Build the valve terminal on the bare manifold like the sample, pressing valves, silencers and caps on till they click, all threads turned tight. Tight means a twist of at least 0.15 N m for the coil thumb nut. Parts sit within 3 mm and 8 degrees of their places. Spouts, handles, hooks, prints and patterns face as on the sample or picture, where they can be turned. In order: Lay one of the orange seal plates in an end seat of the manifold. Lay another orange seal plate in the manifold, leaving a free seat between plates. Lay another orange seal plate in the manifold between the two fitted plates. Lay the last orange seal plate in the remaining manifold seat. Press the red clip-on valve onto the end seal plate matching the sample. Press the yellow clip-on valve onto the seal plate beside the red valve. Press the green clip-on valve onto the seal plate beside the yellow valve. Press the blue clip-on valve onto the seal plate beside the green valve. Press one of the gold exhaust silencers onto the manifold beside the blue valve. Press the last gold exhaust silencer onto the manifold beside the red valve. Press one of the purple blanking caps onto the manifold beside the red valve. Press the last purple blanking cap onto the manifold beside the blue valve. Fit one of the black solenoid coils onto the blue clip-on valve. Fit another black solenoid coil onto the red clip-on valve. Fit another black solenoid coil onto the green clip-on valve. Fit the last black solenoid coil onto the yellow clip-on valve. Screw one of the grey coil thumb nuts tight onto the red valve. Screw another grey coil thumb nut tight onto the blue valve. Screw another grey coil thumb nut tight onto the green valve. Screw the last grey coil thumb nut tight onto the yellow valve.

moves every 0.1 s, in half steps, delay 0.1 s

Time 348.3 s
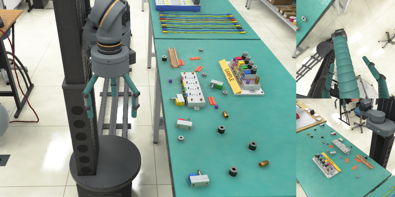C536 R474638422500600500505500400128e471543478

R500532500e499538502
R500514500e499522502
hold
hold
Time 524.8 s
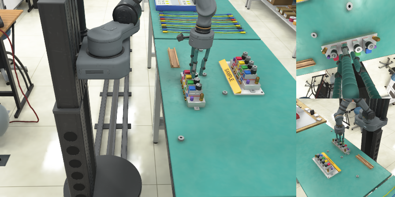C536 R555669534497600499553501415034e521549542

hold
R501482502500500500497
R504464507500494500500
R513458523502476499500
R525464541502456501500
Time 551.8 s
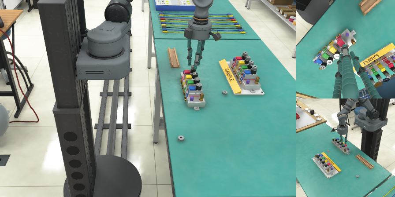C536 R556663545499600500491500600031e512550550

R530480483500438500500
R539494476500422500500
R542502473501414502500
R542506473500412500500
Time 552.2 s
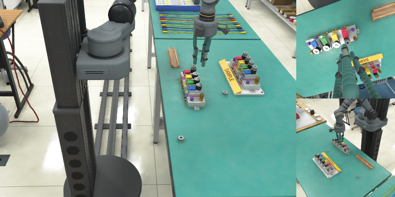C536 R562659541499600499446500584031e515549548

R542508473502412499500
R540510473502410499500
R542510473499410498500
R542512473499410498500
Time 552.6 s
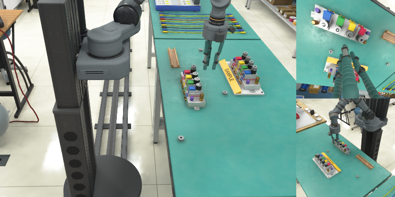C536 R571661535499600500406499533031e524551543

R542514473500410500500
R542518473502412499500e539522476
R542520473502412499500e535526479
R541522475499412498500e537522478
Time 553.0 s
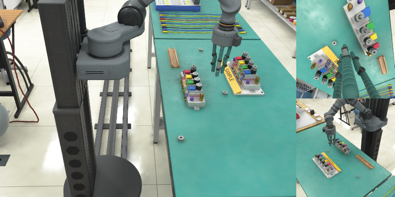C536 R580665529499600500405499468031e533555538

R539528476499414498500e539518476
R535538477502426499500e539526476
R530544481502438499500
R517550488499458498500
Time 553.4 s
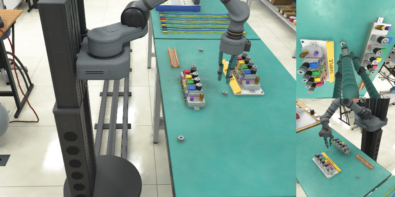C536 R588671524499600500439500420031e541560533

R511552495499478498500
R504544499499492498500
R502532499
R498516501
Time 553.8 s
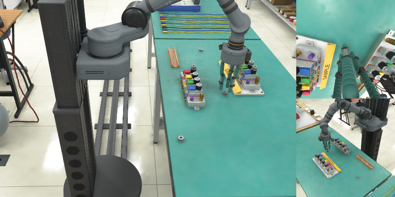C536 R590682523500600500453500412031e547567531

hold
hold
hold
R502506499
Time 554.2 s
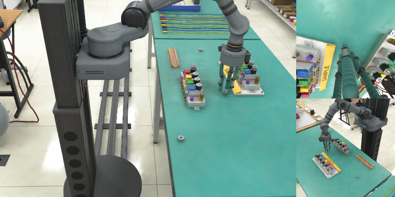C536 R590683523500600500452500412031e548568531

R502512499502500501500
R500514500
R499510498
R500506500
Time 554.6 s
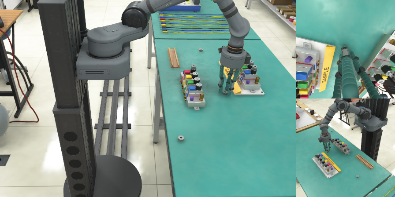C536 R590685523499600501453500412031e549570531

hold
R500500500
hold
R500500500500500500486
hold
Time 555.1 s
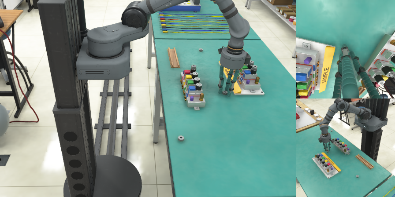C536 R590686523500600501452500412031e549570530

hold
hold
hold
hold
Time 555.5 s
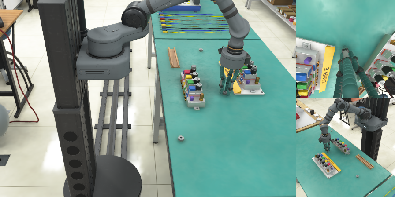C536 R590686523500600501452500412021e549570531

R498500501500500500495
hold
R500500500
hold
hold
